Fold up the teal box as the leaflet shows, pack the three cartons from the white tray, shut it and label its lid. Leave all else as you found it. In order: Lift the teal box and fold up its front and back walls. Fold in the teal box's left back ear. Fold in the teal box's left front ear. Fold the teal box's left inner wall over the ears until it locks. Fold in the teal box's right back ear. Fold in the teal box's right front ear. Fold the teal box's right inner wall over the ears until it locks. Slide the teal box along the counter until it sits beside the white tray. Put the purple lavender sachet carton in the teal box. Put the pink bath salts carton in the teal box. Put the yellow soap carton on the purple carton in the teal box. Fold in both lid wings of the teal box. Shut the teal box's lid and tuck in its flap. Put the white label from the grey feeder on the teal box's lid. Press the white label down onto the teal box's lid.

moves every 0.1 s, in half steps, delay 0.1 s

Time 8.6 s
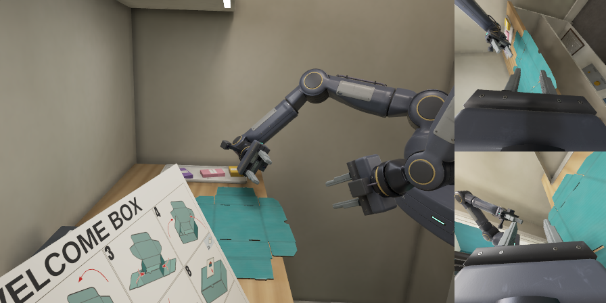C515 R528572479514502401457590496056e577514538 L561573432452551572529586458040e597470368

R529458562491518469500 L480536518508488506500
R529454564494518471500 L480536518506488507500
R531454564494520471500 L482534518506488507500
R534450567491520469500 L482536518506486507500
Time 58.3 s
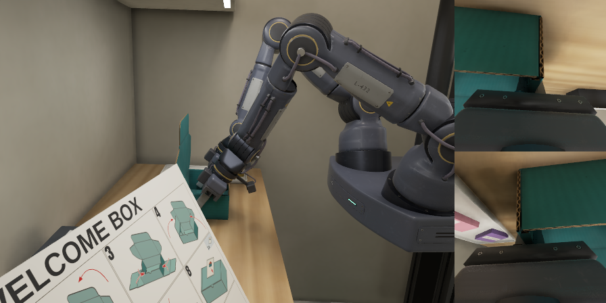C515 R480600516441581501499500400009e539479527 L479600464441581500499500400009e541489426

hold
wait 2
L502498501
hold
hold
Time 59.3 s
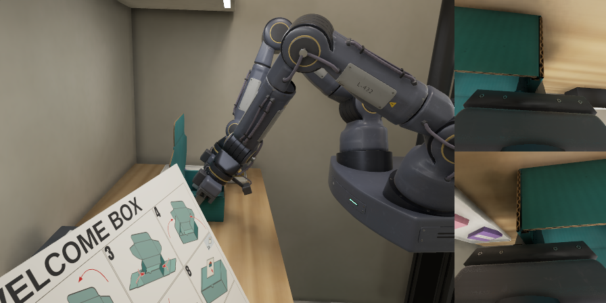C515 R474600511442581501499500400009e538480520 L474600458441581501499500400009e540490422

R480496475 L481498478
R492496488 L493498492
hold
hold
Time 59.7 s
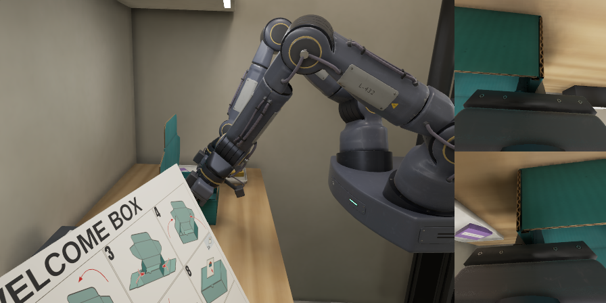C515 R471600508442581501499500400009e537481515 L471600455441581501499500400009e539491420

hold
R501500498500500500515 L503498503500500500515
hold
hold
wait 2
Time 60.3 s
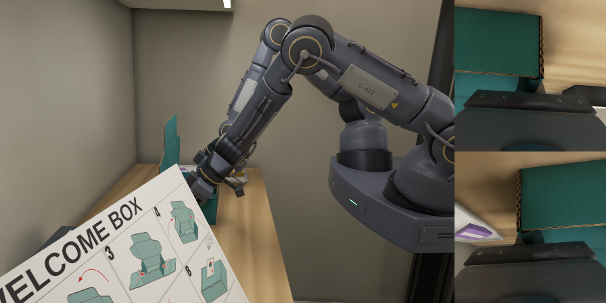C515 R471600508442581501499500400016e537481515 L471600455441581501499500400013e539491421

R502498501
R509474502 L510476497
R519430501 L520434496
R526404503502494499500 L527406498502504501500
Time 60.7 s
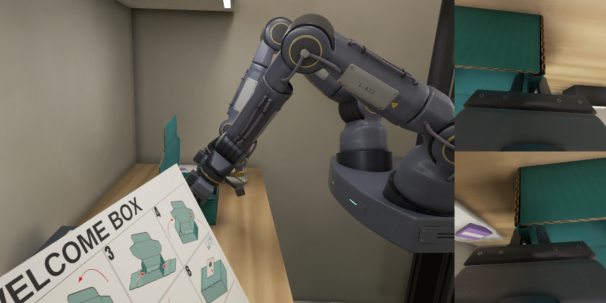C515 R472596508442581501499500400024e542475514 L472596455442581501499500400024e542485419

R525406507504486499500 L529410500503512503500
R517426516505478496500 L525430499506520505500
R509454522508470493500 L520458498508528506500
R502474527510466493540 L518476497510532507516
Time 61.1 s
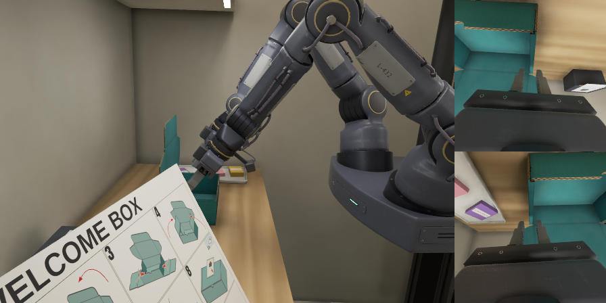C515 R477578510443582496512503401024e553464518 L477579455440579510488503401024e550474411

R498482523510464493540 L518484497510534507500
R499484525508464493540 L519482492509536508500
R498488523509464495540 L521476488508536506500
R496492522509464495533 L522462477506534507500
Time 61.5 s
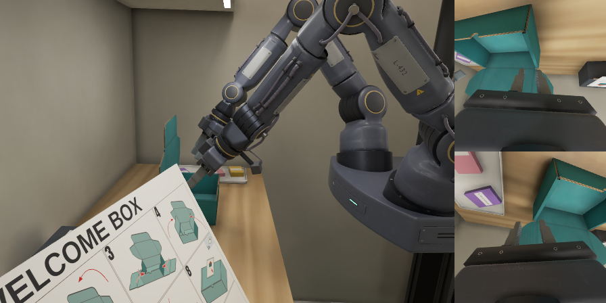C515 R476575516450586488538509408053e555464529 L481575454441574531462508408037e553473396

R495494520509464495500 L522444462502534508500
R494496521509464495500 L513436459498536507500
R494498521509464495500 L496438464495536506500
R494500521507464496500 L477446471495536504500
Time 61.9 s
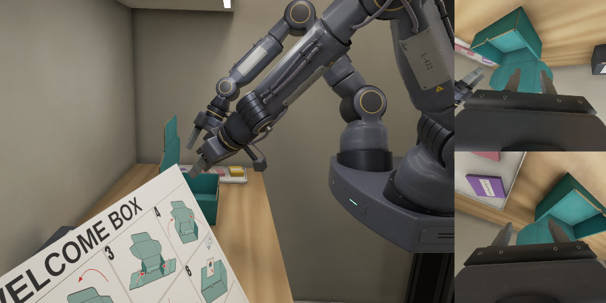C515 R475574520458589481563513423079e555467537 L484563447448571547438506422040e564465392

R493500519507464496500e485520521 L466454477496536501500
R491502519509464495500 L461458482496536501500
R491504519509464495500 L458464485496536501500
R490504522509464495500 L457472488496536501500
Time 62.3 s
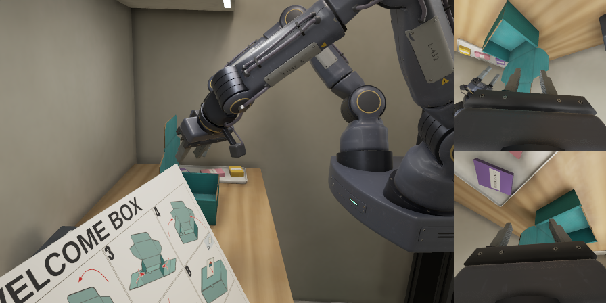C515 R472575525467592476582515445079e552471541 L476553442461573557419503441040e561467394

R490506524509464495500 L460482491501536502500
R488508524508464493500 L464494492503536503500
R486510525508462493500 L469506492505536503500e444562502
R485512527509464495500 L476522497507536502500
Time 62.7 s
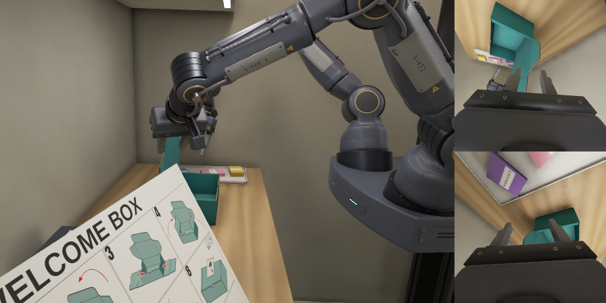C515 R470576530479594475595513471079e547478544 L467551440477572565406501466040e550477394

R483516528509464495500 L483534499509534504500
R482518530509464495500 L489546497511534503500
R482520530509464495500 L494558500513534502500
R484520530511464495500 L496548501511526503500
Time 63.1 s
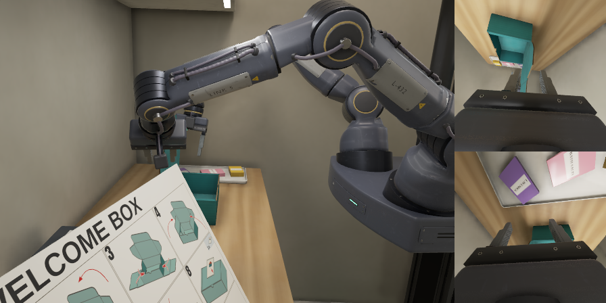C515 R465580537489597477599511499079e540488545 L463559439495567574400501492040e539496393

R486518529511464495500 L501522502
R489518528511464495500
R491518528509464495500
R491518526509464495500
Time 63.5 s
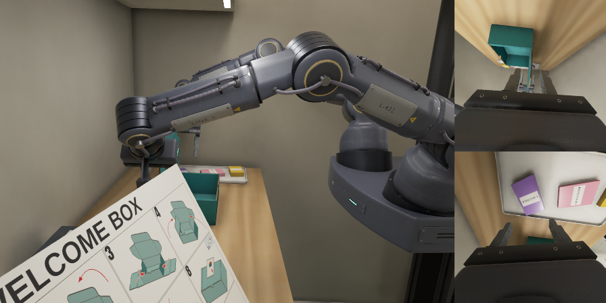C515 R462585543499598483596505527079e534498545 L463564440500564577400500500040e537500393

R493518525509466495500
R497512518508474498500
R498504509504486499500
R501500502
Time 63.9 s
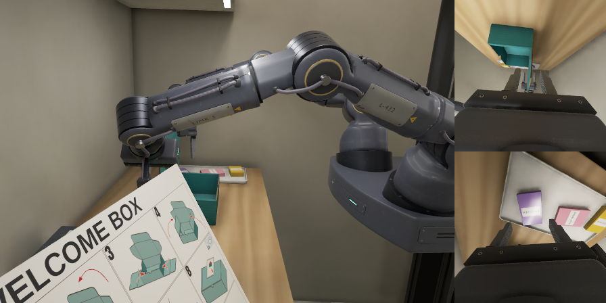C515 R460588548506599489588501548079e531505543 L463564440500564577400501500040e537500393

hold
hold
hold
R501520504502500501500
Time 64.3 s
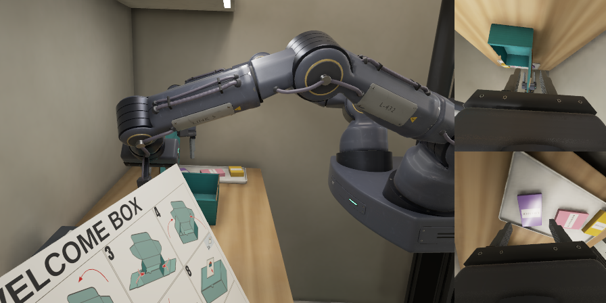C515 R460589548506599489588500548079e531505543 L463564440500564577400501500040e537500393

R500542508
R500548508
R499540504
R502538499
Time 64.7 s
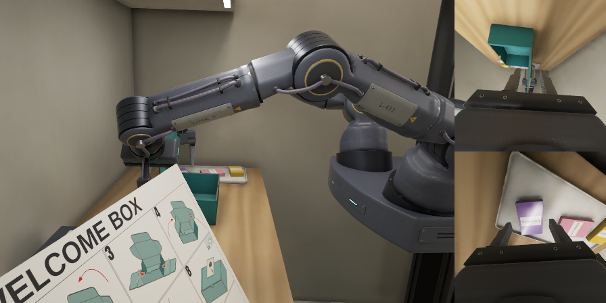C515 R460598550506599490587500548079e529512543 L463564440500564577400501500040e537500393

R504532499
R502518501
hold
R504498499
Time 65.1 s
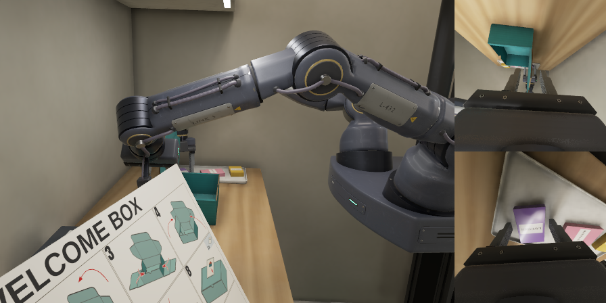C515 R459603550506599490588500548079e528515543 L463564440500564577400501500040e537500393

R503498497500502500493
hold
hold
R502496499500500500493
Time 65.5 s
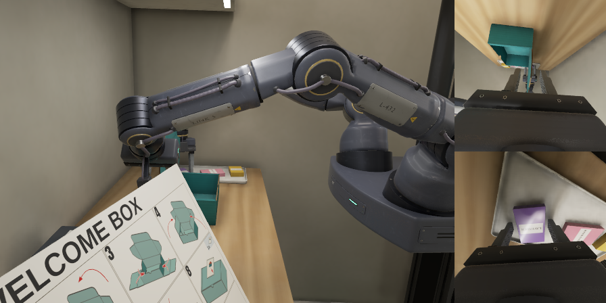C515 R460603550506599490588500548072e528515543 L463564440500564577400501500040e537500393

hold
R504498499500500500493
hold
R502498499501500502493
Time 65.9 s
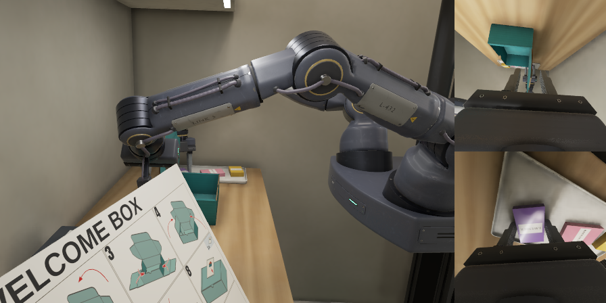C515 R460603550506599490588500548059e528515543 L463564440500564577400501500040e537500393

hold
hold
hold
R504498499500500500493
R504498499500500500504
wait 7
R502498501
hold
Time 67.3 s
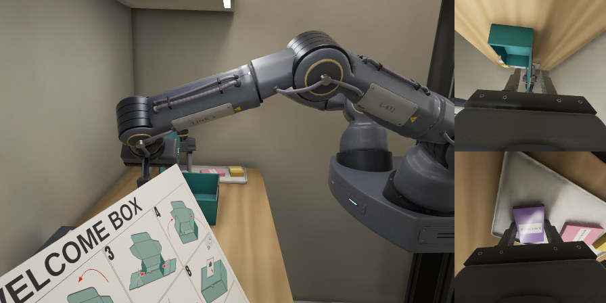C515 R460603550505599490588500548056e528514544 L463564440500564577400501500040e537500393

hold
hold
R504452499
R503410497500502500500
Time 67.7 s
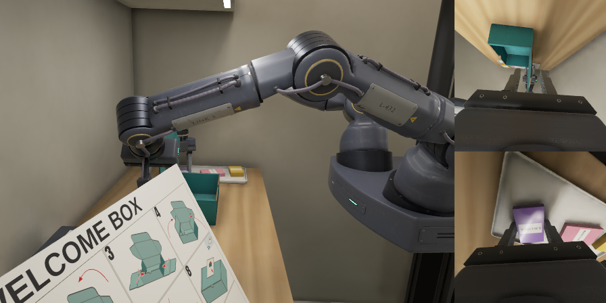C515 R460600550506599490588500548056e529512544 L463564440500564577400501500040e537500393

R508408493500512500500
R519440486499524498500
R520460484500532500500
R522472483498536501500
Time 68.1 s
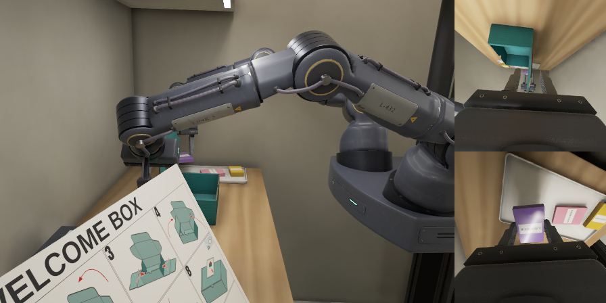C515 R462585548504599489594500533056e533499544 L463564440500564577400501500040e537500393

R522478483498536501500
R522480483498536501500
R522484483500536500500
R525486484499538498500
